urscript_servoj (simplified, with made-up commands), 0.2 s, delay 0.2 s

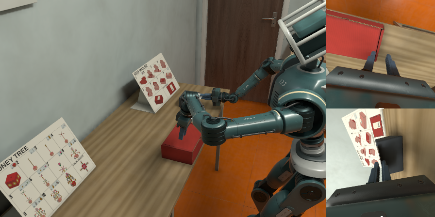R joints 58 60 -110 70 -71 -45 77, 590 -465 858, 99 0 -12, -12 -1 -99, 8. L joints 85 34 -92 94 76 -81 61, 520 133 954, 18 0 -98, 2 100 0, 30. Torso joints 431. Base. Camera 137 1234 1763, 35 -80 -49, -92 -38 -3
right: servoj([1.0160, 1.0549, -1.9144, 1.2304, -1.2458, -0.7778, 1.3417])
right: rq_move(236)
left: servoj([1.4849, 0.5913, -1.6004, 1.6460, 1.3328, -1.4054, 1.0579])
left: rq_move(185)
set_torso([0.431])
set_base([0.000, 0.000, 0.0000])

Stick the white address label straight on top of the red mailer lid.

right: servoj([1.0159, 1.0544, -1.9146, 1.2292, -1.2466, -0.7782, 1.3436])
right: rq_move(255)
left: servoj([1.4849, 0.5905, -1.6005, 1.6451, 1.3328, -1.4056, 1.0577])
